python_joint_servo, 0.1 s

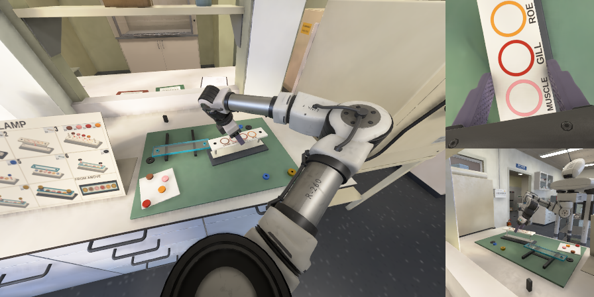R joints 49 112 -92 111 -94 99 127, 736 -40 96, 19 -46 -87, -92 -39 1, 59. Torso joints 624. Base. Head 3 46. Camera 251 4 517, 70 3 -71, 5 -100 0
arm.servo_j([0.857, 1.950, -1.605, 1.940, -1.639, 1.730, 2.213])
arm.gripper.move(0.059)
torso.move(0.624)
base.move(0.000, 0.000, 0.000)
head.move(0.047, 0.795)

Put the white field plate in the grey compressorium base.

arm.servo_j([0.857, 1.948, -1.606, 1.941, -1.641, 1.730, 2.213])
arm.gripper.move(0.050)
head.move(0.050, 0.795)
